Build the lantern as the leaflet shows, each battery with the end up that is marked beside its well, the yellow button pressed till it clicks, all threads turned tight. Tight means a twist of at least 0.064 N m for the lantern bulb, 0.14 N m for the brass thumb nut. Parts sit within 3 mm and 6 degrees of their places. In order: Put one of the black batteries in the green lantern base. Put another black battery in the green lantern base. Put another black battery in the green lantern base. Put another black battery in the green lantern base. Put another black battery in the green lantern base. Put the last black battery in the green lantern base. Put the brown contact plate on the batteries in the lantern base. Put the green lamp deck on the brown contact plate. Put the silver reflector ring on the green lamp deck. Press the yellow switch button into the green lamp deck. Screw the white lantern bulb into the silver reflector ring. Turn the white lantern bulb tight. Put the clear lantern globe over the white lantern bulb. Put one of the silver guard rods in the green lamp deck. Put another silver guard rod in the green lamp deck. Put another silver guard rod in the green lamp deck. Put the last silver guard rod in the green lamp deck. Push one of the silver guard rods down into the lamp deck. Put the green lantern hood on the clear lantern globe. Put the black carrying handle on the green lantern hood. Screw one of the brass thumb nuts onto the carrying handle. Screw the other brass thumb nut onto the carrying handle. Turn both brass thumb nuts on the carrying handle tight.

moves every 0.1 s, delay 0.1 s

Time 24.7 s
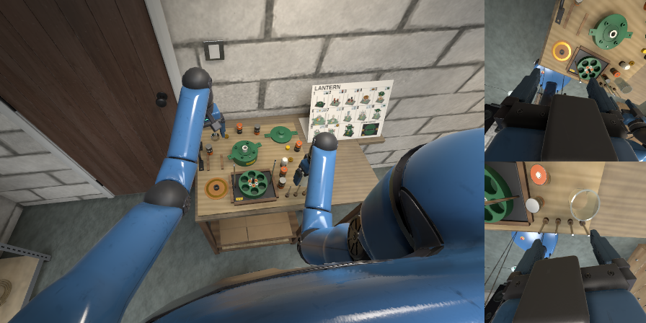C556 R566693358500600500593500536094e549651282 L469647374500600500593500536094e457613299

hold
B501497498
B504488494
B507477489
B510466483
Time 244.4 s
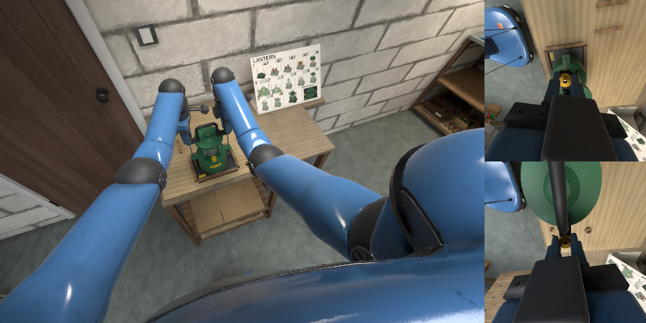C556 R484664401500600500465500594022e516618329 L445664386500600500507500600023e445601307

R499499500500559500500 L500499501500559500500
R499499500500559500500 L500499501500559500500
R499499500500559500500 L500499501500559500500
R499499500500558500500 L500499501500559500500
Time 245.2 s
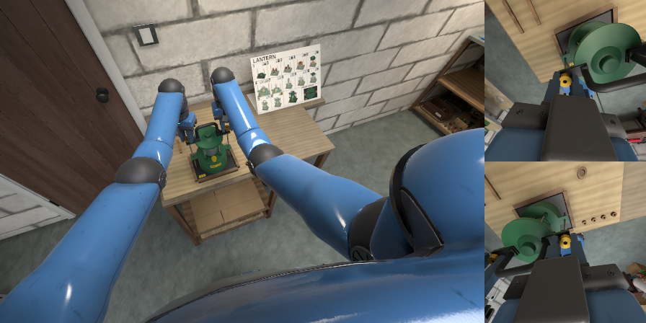C556 R484664401500600500600500503022e516618329 L445664386500600500592500461023e445601306

R500499500500559500500 L500499501500559500500
R500499500500559500500 L500499501500559500500
R500499500500559500500 L500499500500559500500
R500499500500559500500 L500499500500559500500
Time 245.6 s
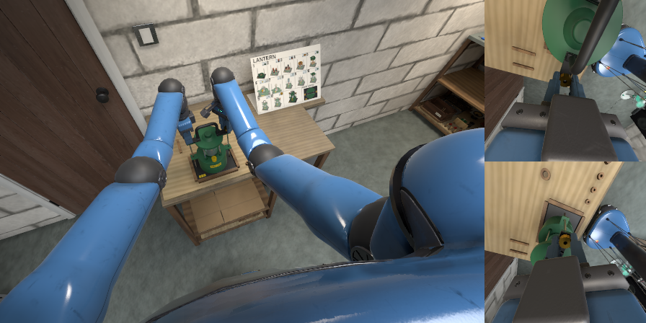C556 R484664401500600500565500424022e516618329 L445664386500600500527500404023e445600307

R501499500500559500500 L500499500500558500500
R501499500500559500500 L500499500500558500500
R501499500500559500500 L500499500500559500500
R501499500500559500500 L500499500500559500500
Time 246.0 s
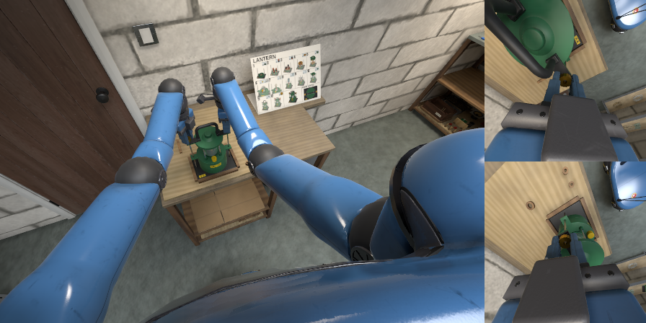C556 R484664401500600500492500400022e516618329 L445664386500600500452500412023e445600307

R501499499500559500500 L500499500500559500500
R501499499500545500500 L500499500500546500500
R500499499500522500500 L500499500500522500500
hold
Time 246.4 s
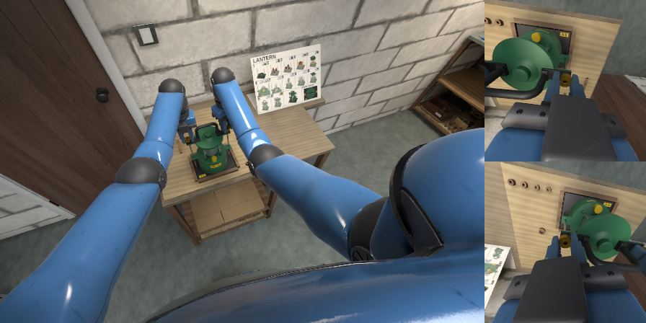C556 R484664401500600500422500438022e516618329 L445664386500600500403500476023e445601306

hold
R500499499500499500510 L500499500500500500510
R500499499500500500507 L500499500500500500507
hold
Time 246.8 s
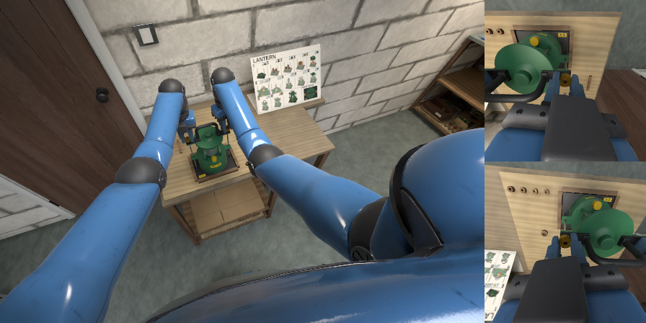C556 R484664401500600500419500442025e516618329 L445664386500600500402500481023e445600307

hold
R500500500499495500500 L500501499500495500500
R500500500500475500500 L500500499500475500500
R501500500500453500500 L500500499500453500500
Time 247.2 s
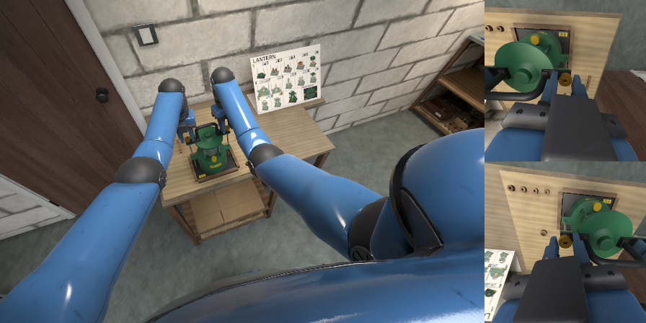C556 R483664401500600500424500435029e516617329 L445664387500600500404500473030e445600307

R501500499500443500500 L500500500500443500500
R500499499500441500500 L500500500500441500500
R500500499500441500500 L500499499500441500500
R500499500500441500500 L500500499500441500500
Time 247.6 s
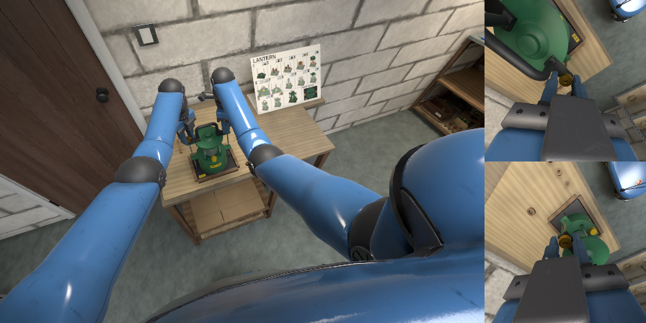C556 R484664401500600500509500400029e516618329 L445664387500600500467500406030e445600307

R500499500500441500500 L500500500500441500500
R500499500500442500500 L500499500500442500500
R500500500500442500500 L501499499500441500500
R500500500500441500500 L501500499500441500500
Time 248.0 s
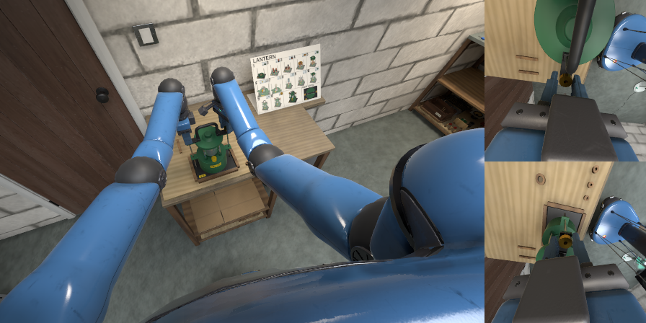C556 R484664401500600500576500436029e516618329 L445664387500600500543500410030e445600307

R500500499500441500500 L500499500500441500500
R500499499500441500500 L500499500500441500500
R500499500500441500500 L500499500500441500500
R500499500500441500500 L500500499500442500500
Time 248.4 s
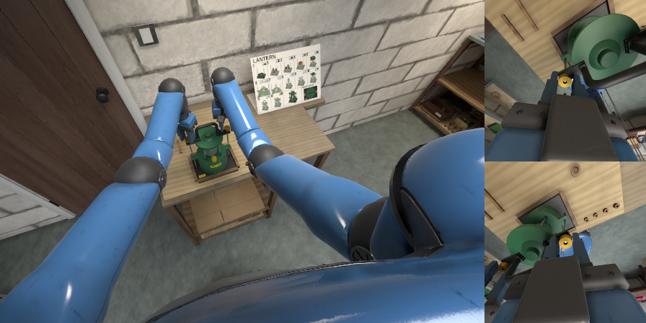C556 R484664401500600500598500520029e516618329 L445664387500600500598500478030e445600307

R500500500500442500500 L500500499500442500500
R500500499500441500500 L500500499500441500500
R500499499500441500500 L500499500500441500500
R500499500500441500500 L500499500500441500500
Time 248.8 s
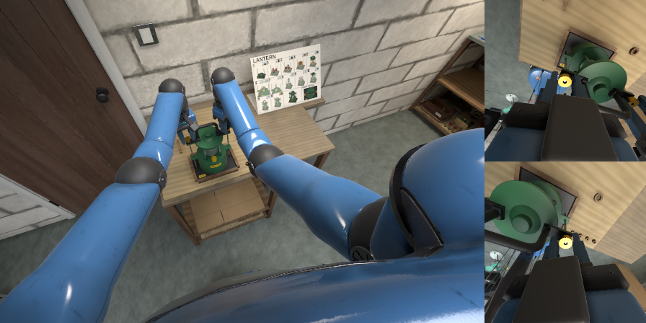C556 R484664401500600500546500589029e516618329 L445664386500600500579500562030e445600307

R500500500500442500500 L500500500500441500500
R500500500500441500500 L500500500500441500500
R500500499500441500500 L500499500500442500500
R500499500500441500500 L500499499500441500500
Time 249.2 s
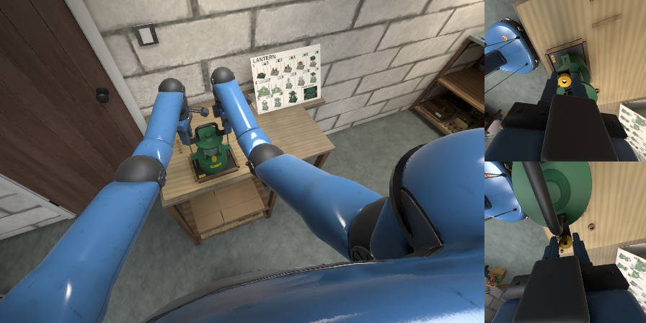C556 R483664401500600500450500586029e516617329 L445664387500600499490501599030e445599307

R501500499500442500500 L500500499501441500500
R500499499500442500500 L500500500501442500500
R500500499500441500500 L500500500500441500500
R500499500500445500500 L500499500500445500500
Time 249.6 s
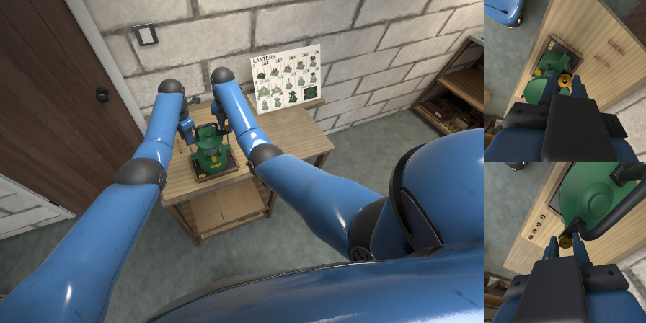C556 R484664401500600499404500526029e516617329 L445664386500600500423500564030e445601306

R500500500500466500500 L500499500500466500500
R500500500500488501500 L501500500500488500500
hold
hold
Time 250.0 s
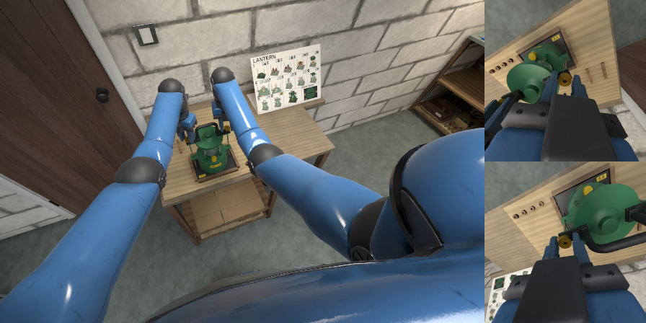C556 R484664401500600499401500484029e516617329 L445664387500600500404500526030e445600307

R500499500500500500489 L500499499500501500489
hold
hold
hold
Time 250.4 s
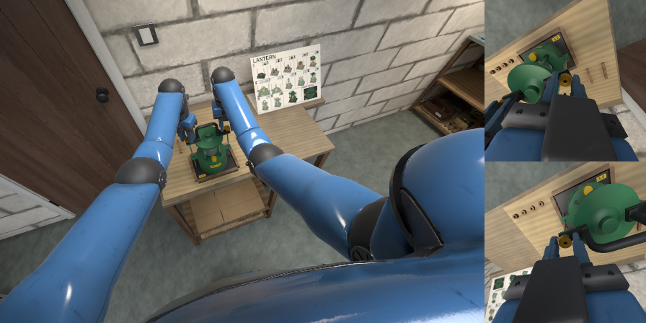C556 R484664401500600499401500484024e516617329 L445664386500600500404500527025e445601307

hold
hold
R500500499500505500493 L500500500500504500493
R500500499500525500504 L500500500500525500504
R500500499500547500500 L500500500500547500500
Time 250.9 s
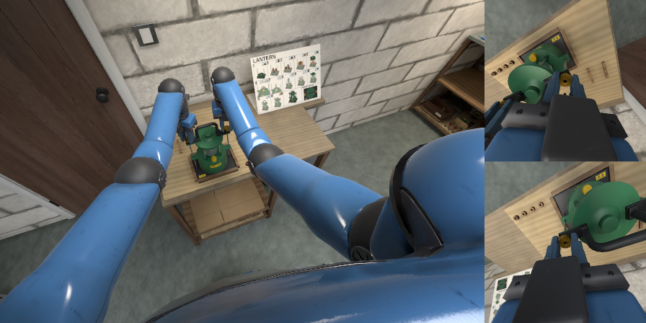C556 R484664401500600500400500492023e516617329 L445664386500600500406500534024e445600307

R500500499500557499500 L500500500500557500500
R500500499500559499500 L500500500500558500500
R500500499500559500500 L499500500500559500500
R500500499500559500500 L499500500500559500500
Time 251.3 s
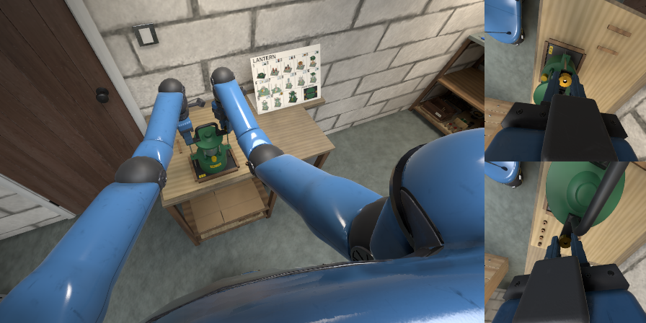C556 R484664401500600500428500570023e516618329 L445664386500600500464500593024e445600307

R500500499500559500500 L499500500500558500500
R500500499500559500500 L499500500500559500500
R500500499499559500500 L499500500500559500500
R500500500499559500500 L499500500500559500500
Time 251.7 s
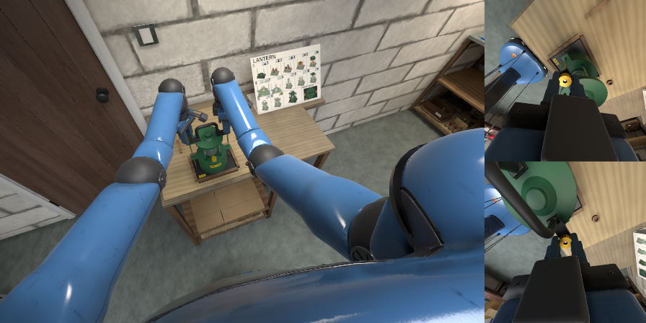C556 R484664401500600500510500600023e516618329 L445664386500600500550500586024e445600307

R500500500500559500500 L499500500500559500500
R500500500500559500500 L500500501500558500500
R500500500500559500500 L500500501500558500500
R500500500500559500500 L500500501500559500500
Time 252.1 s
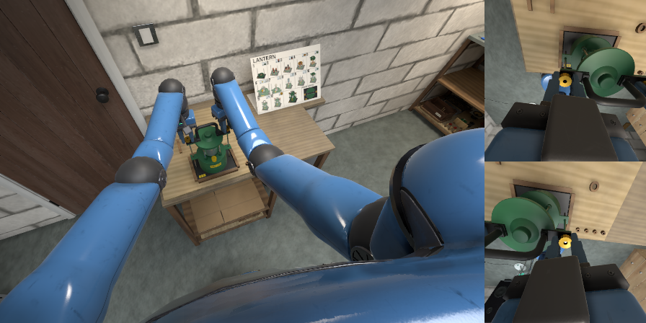C556 R484664401500600500589500545023e516618329 L445664386500600500600500505024e445600307

R500500500500559500500 L500500501500559500500
R500500500500558500500 L500500501500559500500
R500500500500559500500 L500500501500559500500
R500500500500559500500 L500500500500559499500
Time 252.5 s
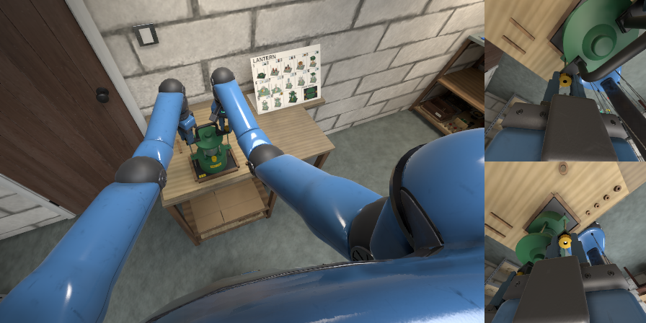C556 R484664401500600500591500458023e516618329 L445664386500600500566500425024e445600307

R500500500500559500500 L500500500500559499500
R500500500500559500500 L500500500500559500500
R500500500500559500500 L500500500500559500500
R500500500500559500500 L500500500500559500500
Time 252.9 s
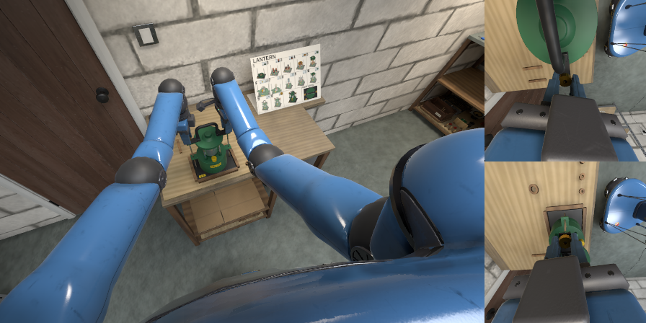C556 R484664401500600500535500406023e516618329 L445664386500600500494500400024e445600307

R500500500500559500500 L500500500500559500500
R500500500500559500500 L500500500500559500500
R500500500500559500500 L500500500500559500500
R500500499500555500500 L500500500500555500500
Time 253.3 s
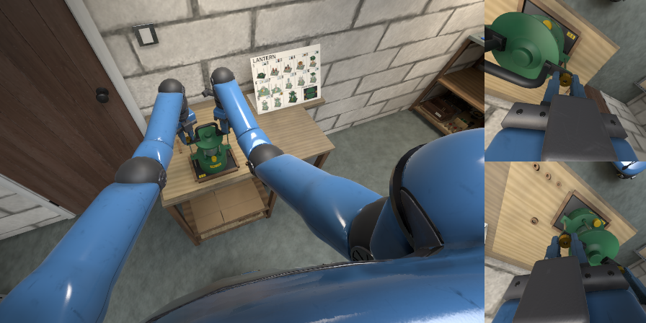C556 R483664401500600500439500420023e516617329 L445664386500600500412500452024e445600307

R500500499500534500500 L500500500500534500500
L500500500500512500500
hold
R500500499500500500500
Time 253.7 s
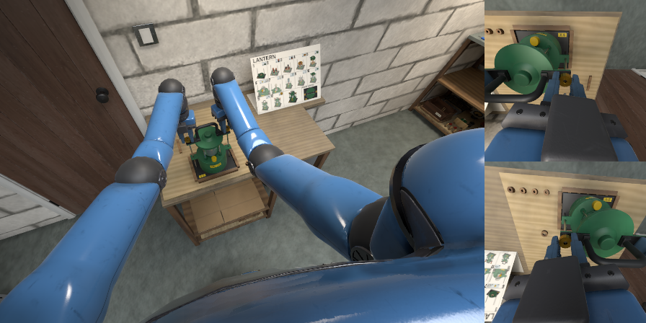C556 R484664401500600500418500442023e516618329 L445664386500600500402500481024e445600307

hold
R500500499500500500510 L500500500500500500510
R500500499500500500506 L500500500500500500506
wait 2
R500499500
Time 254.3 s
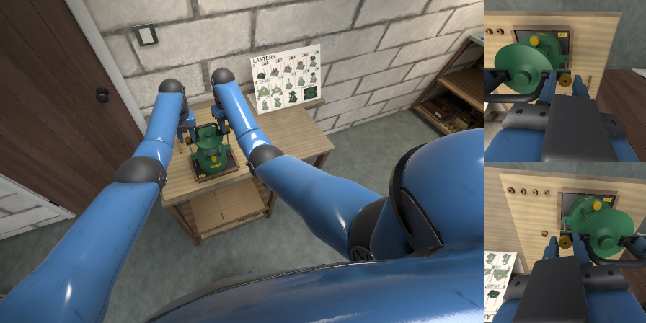C556 R484664401500600500418500443029e516618329 L445664387500600500402500481032e445600307

hold
R500499500500495500500 L500499499500496500500
R500499500500475500500 L500499499500475500500
R500499500500453500500 L500500499500453500500
